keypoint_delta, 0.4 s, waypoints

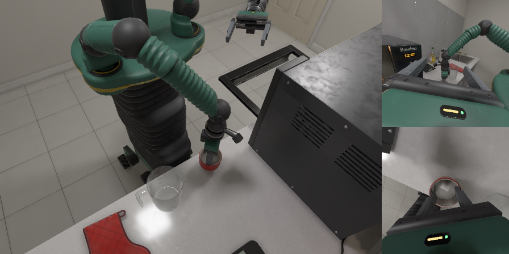R 93 798 470, -1 100 0, -26 0 -97, 55. L 199 474 748, -32 7 -94, -93 13 33, 110. Camera 871, 2 80 61, 100 -2 0

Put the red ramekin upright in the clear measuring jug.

R490405493505500511497499490 L500500501499500499499500499
